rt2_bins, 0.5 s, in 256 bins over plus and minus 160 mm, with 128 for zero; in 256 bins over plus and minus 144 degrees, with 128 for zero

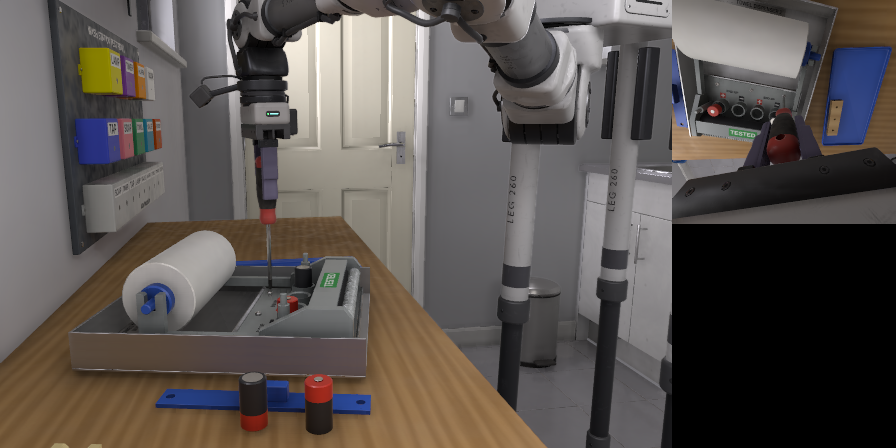R 586 -185 180, -1 0 -100, -14 -99 1, 31. Base. Camera 861 565 278, -45 -87 -19, -89 46 -1

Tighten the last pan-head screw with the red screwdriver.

0 129 127 128 128 128 155 207 128 128 128
